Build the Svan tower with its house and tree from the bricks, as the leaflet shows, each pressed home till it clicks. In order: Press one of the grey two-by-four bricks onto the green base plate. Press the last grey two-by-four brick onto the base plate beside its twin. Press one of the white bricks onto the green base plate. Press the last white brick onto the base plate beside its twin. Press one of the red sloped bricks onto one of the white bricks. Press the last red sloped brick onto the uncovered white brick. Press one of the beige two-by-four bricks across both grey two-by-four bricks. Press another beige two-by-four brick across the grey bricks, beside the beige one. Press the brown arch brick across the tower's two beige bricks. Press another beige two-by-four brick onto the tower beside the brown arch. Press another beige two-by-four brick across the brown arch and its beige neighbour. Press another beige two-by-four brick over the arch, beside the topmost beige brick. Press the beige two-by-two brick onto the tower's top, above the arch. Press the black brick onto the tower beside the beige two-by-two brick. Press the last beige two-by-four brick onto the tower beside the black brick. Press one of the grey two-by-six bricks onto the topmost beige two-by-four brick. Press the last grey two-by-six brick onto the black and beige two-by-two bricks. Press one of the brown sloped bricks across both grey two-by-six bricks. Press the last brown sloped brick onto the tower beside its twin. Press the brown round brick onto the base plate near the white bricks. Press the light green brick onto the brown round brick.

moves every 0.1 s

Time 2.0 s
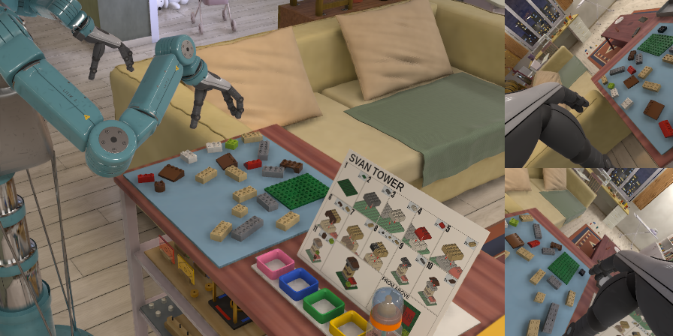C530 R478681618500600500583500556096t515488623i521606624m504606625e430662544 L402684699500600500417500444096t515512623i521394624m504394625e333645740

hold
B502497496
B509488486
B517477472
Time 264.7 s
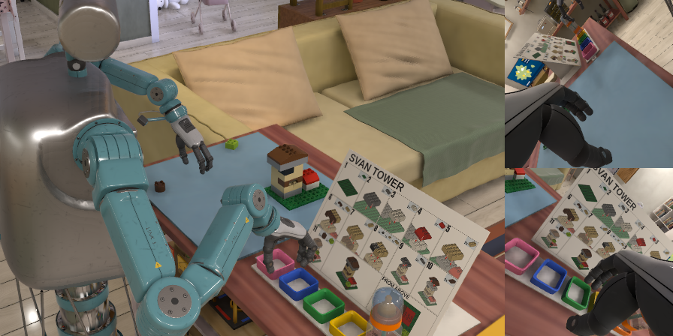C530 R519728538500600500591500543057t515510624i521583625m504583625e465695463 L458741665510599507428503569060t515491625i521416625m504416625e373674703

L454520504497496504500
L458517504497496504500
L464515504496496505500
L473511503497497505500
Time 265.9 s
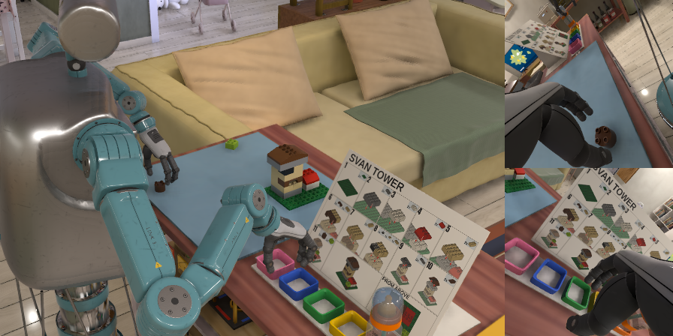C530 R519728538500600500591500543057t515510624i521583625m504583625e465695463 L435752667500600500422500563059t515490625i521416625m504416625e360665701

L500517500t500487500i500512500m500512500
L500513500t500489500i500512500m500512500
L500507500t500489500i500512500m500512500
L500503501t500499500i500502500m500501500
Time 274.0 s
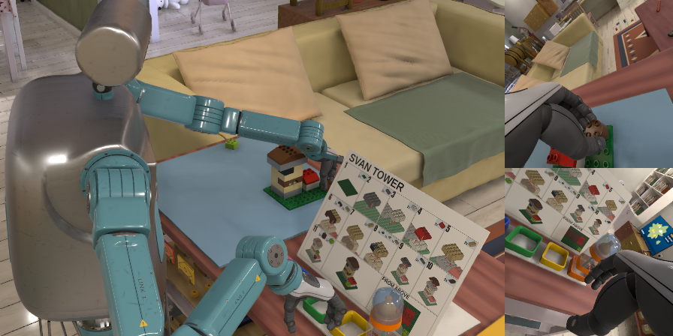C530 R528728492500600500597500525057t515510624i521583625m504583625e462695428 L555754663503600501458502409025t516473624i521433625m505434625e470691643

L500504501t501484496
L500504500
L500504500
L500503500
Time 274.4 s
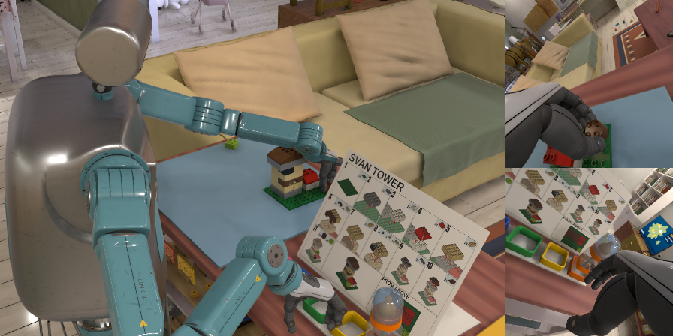C530 R528728492500600500597500525057t515510624i521583625m504583625e462695428 L555755663504600501457502410025t515473624i521433625m505434625e470692643

L500502500
hold
hold
L500506500
L500510500
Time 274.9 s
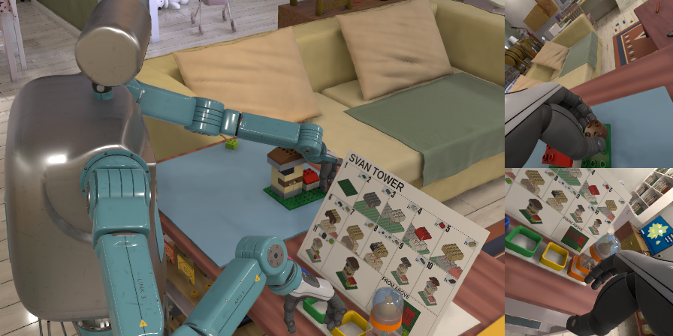C530 R528728492500600500597500525057t515510624i521583625m504583625e462695428 L555756663504600501457502410025t515474624i521433625m505435624e470692642

L499511500
L499510500
L499511500
L499510500
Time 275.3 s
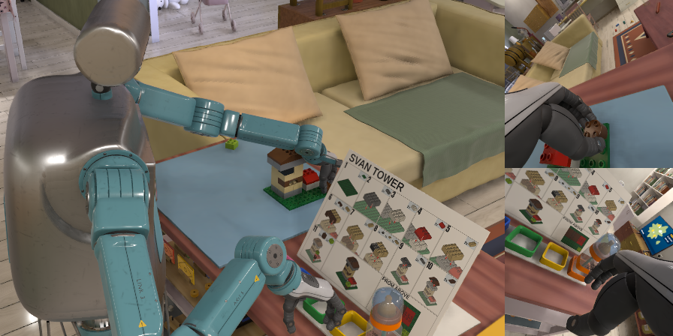C530 R528728492500600500597500525057t515510624i521583625m504583625e462695428 L555756663505600501457503410024t515473624i521433625m504435624e470692641

L499507500t502482495i500512497m500504499
L499504500
hold
hold
hold
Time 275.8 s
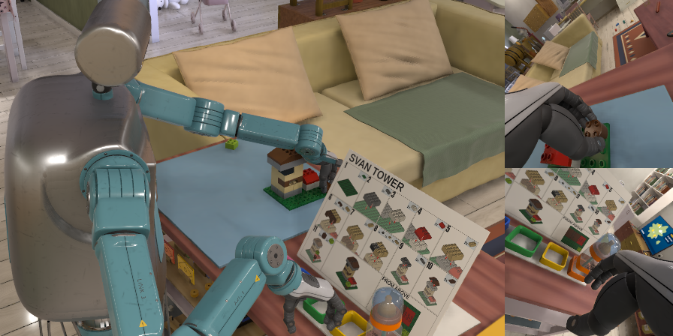C530 R528728492500600500597500525057t515510624i521583625m504583625e462695428 L555756663504600501457502410025t515474624i521433625m504434625e470692642

L500504500t501491498i500506499m500502500
Lt500501500i500501500m500501500
L500503500i500499500m500499500
Lt500501500i500498500m500498500
L499502499t500501500i500498500m500497500
L499500500t500502500i500497500m500497500
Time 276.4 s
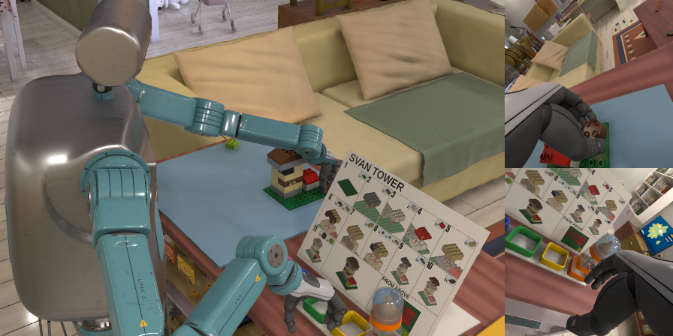C530 R528728492500600500597500525057t515510624i521583625m504583625e462695428 L555756663504600500457502410029t515475624i522430626m504432625e470692642

L500498500t500509500i500492500m500492500
L500495500t500515500i500487500m500486501
L500488500i500488500m500487501
L499480501m500491500
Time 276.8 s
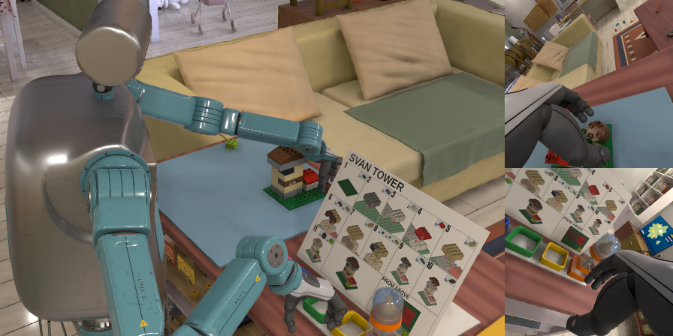C530 R528728492500600500597500525057t515510624i521583625m504583625e462695428 L555753663504600501457502410056t515489624i522417626m504418626e470692643

L496471505
L492463509e490487523
L488456512500500501500e488483527
L485453514
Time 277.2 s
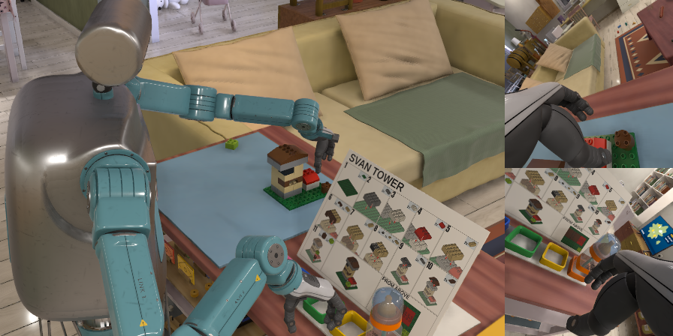C530 R528728492500600500597500525057t515510624i521583625m504583625e462695428 L551737667504600501457502410060t515491624i522416626m504416625e466687652

L484453516
L481456519
L474471525499500501500
L466488532
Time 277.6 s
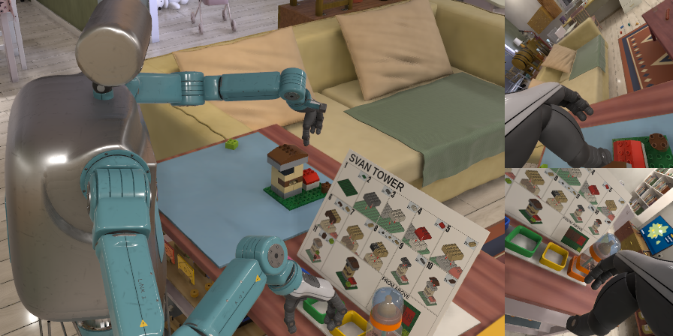C530 R528728492500600500597500525057t515510624i521583625m504583625e462695428 L541722677503600500457502410060t515491624i522416626m504416625e458682663

L463501537
L463507537e461496523
L463513535500500501500
L464518534
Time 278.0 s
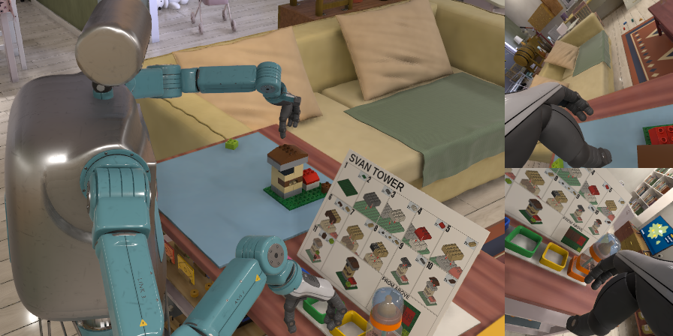C530 R528728492500600500597500525057t515510624i521583625m504583625e462695428 L526725692502600500457501410060t515491624i522416626m504416625e442680673

L465522534
L465522534
L464522534500501501500
L464522534
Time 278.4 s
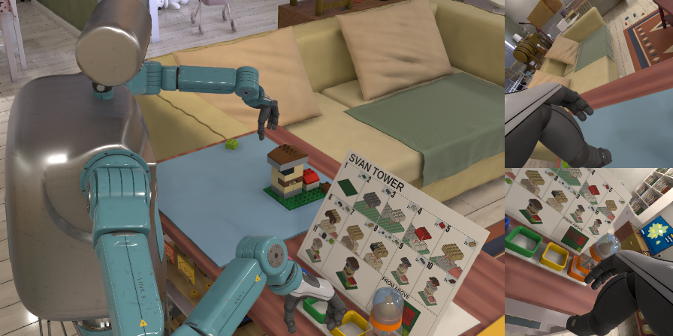C530 R528728492500600500597500525057t515510624i521583625m504583625e462695428 L511735707501600500456501410060t515491624i522416626m504416625e428679677

L465521534
L465521534
L465522534
L465522534
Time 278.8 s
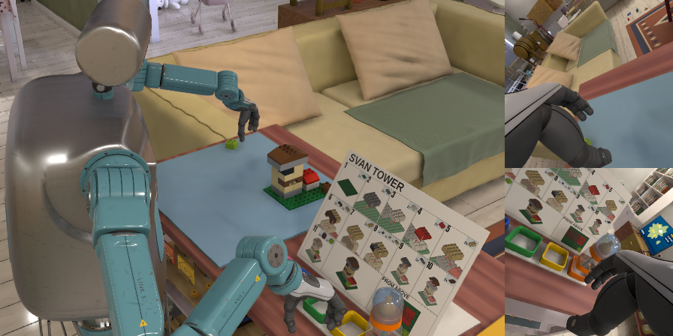C530 R528728492500600500597500525057t515510624i521583625m504583625e462695428 L496744721501600500456501410060t515491624i522416626m504416625e417677680

L469519530500500501500
L473516526
L480512519
L485509514
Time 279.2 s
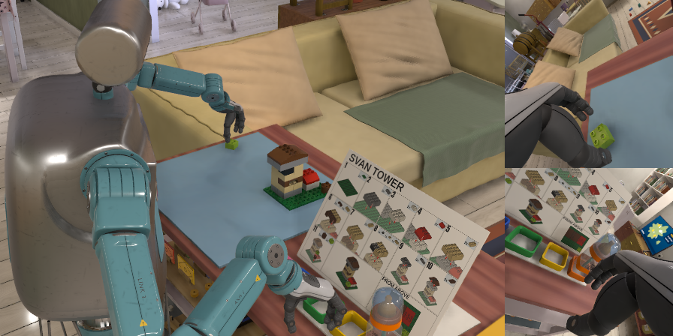C530 R528728492500600500597500525057t515510624i521583625m504583625e462695428 L486750732500600500456500410060t515491624i522416626m504416625e413676680

L492504507
hold
L500500500
hold
L501502500t500496500i500502500m500503500
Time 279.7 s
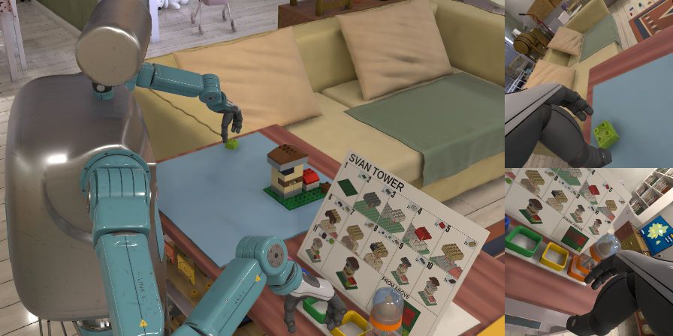C530 R528728492500600500597500525057t515510624i521583625m504583625e462695428 L485751733500600500456500410060t515491624i522416626m504416625e413676680

L502509501t500490500i500508500m500508500e507503500
L503517503500500501500t500487500i500512500m500512500
L502518502t500489500i500512500m500512500
L501516500t500490500i500513500m500512500
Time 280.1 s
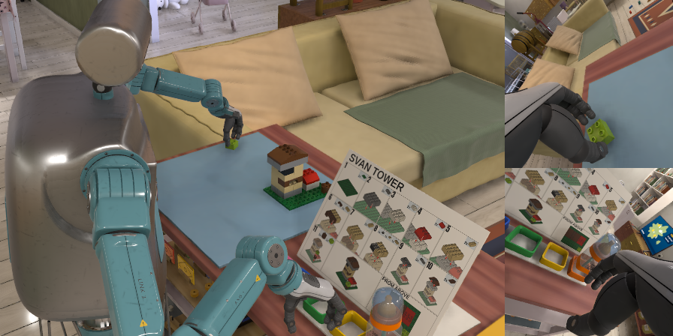C530 R528728492500600500597500525057t515510624i521583625m504583625e462695428 L486756733499600500456500410037t515479624i522427626m504427625e416679679

L500509500t500492500i500506500m500505500
L500504500t500498500i500505500m500505500
L500502500t501496499i499505499m500501500
Lt502484495i499512496m500505498
Lt503474492i499517494m500508497
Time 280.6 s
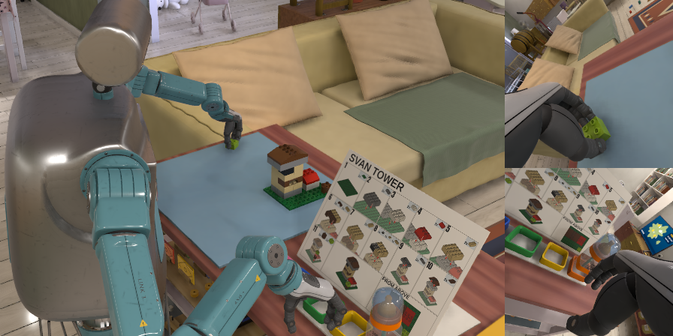C530 R528728492500600500597500525057t515510624i521583625m504583625e462695428 L486758734500600500456500410027t515475624i521434625m504433625e417680679

Lt502476492m500507497
Lt502475492i499517494m500508497
Li499517495
Lt502477493
Li499516495
Lt502478494m501507498
Lt502479494i500515495
L500500500t502480494i500514495m501506498
L500493500t502481495i500514496
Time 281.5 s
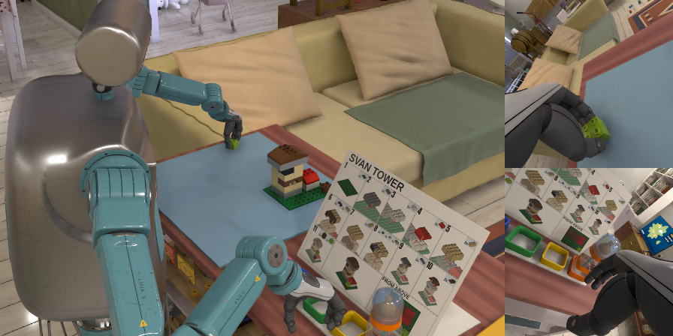C530 R528728492500600500597500525057t515510624i521583625m504583625e462695428 L486758733499600500456500410026t515475624i521434625m504433625e417680679

L502483498500501500500i499513496m500506498
L510476491500502500500
L519475481499504500500
L527477473499506500500
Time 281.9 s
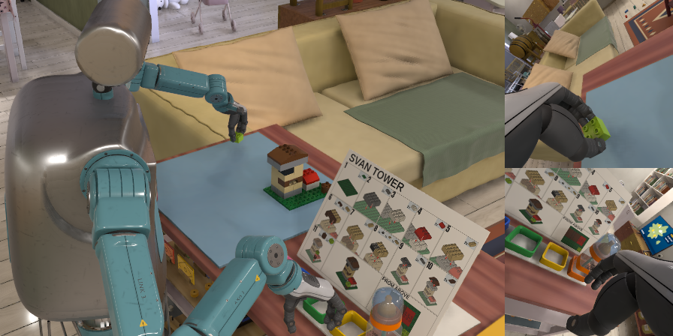C530 R528728492500600500597500525057t515510624i521583625m504583625e462695428 L491749728499600500452499412026t515475624i521434625m504433625e415677680

L532479469500507500500
L535480466500507500500
L536479466500507500500
L536479466500508500500
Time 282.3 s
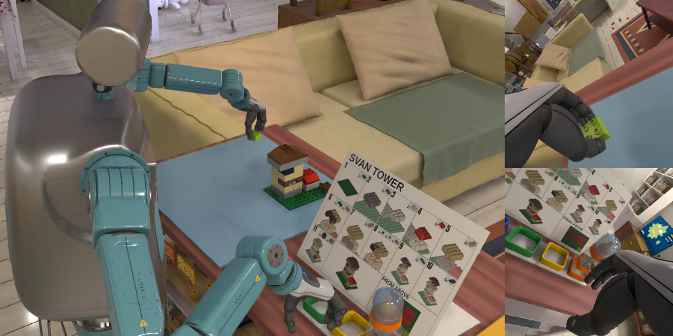C530 R528728492500600500597500525057t515510624i521583625m504583625e462695428 L505740714499600500443500418026t515475624i521434625m504433625e420677679

L535479466500508500500
L535480466499507500500
L535480466499507500500
L535480466500507500500e527501494
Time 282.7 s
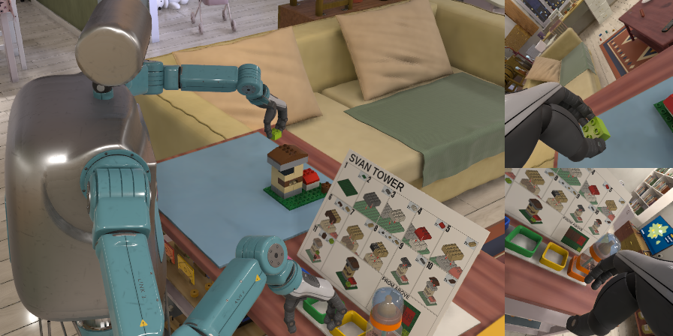C530 R528728492500600500597500525057t515510624i521583625m504583625e462695428 L520731699499600500435499424026t515475624i521434625m504433625e429679677

L535480465500507500500e528499493
L535480465500508500500
L535481466500508500500
L536488466500507500500
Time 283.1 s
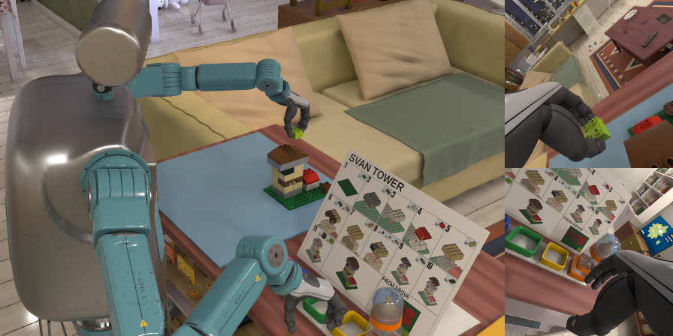C530 R528728492500600500597500525057t515510624i521583625m504583625e462695428 L535723684499600500427499432026t515475624i521434625m504433625e442679673

L537497465500507500500
L537507464500508500500
L534516466500508499500
L527530474500506499500
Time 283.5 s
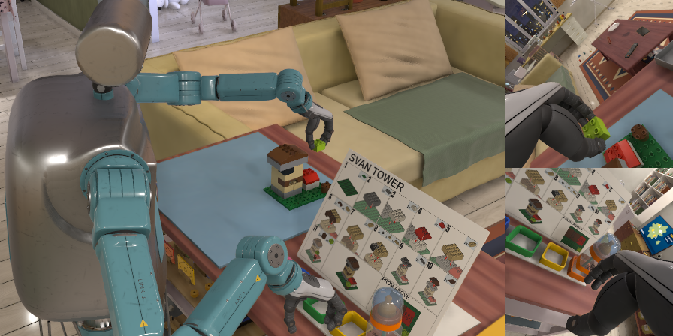C530 R528728492500600500597500525057t515510624i521583625m504583625e462695428 L549727670499600500420500440026t515475624i521434625m504433625e455682664

L519541482500504500500
L513544487500502500500
L509538490500502500500
L506529493e506507489
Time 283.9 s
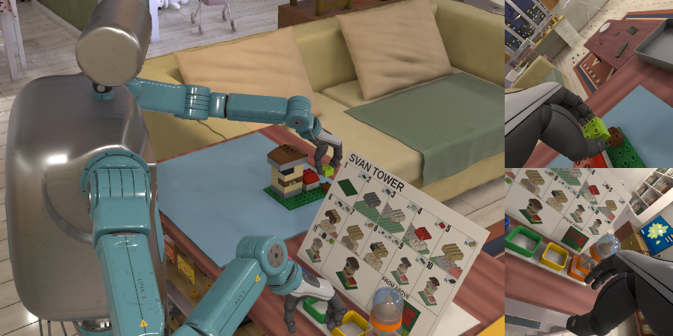C530 R528728492500600500597500525057t515510624i521583625m504583625e462695428 L554744664499600500418499443026t515475624i521434625m504433625e461688656

L504521496
L502512499
L501506500
L500501500
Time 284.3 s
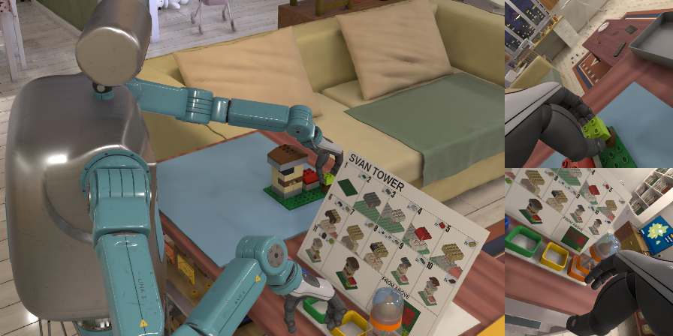C530 R528728492500600500597500525057t515510624i521583625m504583625e462695428 L555749664499600500418499443026t515475624i521434625m504433625e463690654

hold
hold
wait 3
L500503500500501499500
L500507500
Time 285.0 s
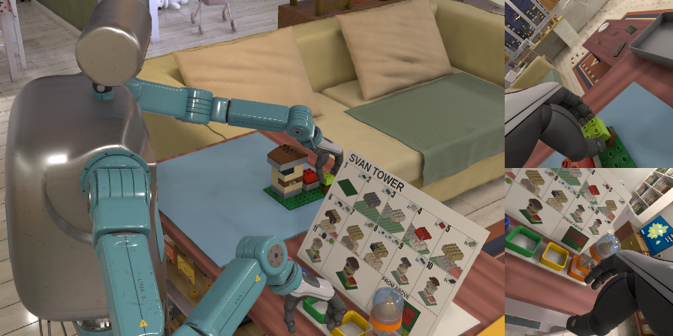C530 R528728492500600500597500525057t515510624i521583625m504583625e462695428 L555749664499600500417500444026t515475624i521434625m504433625e463690654

L500507500
L501505500
L501503500
L500502500
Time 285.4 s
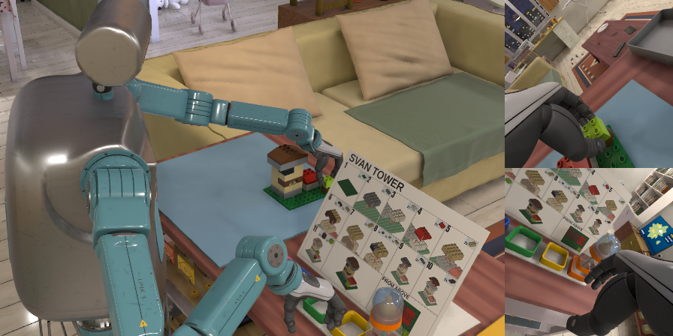C530 R528728492500600500597500525057t515510624i521583625m504583625e462695428 L555751664500600500417500444026t515475624i521434625m504433625e463691653

hold
hold
L500506500
L500510500
L500511500
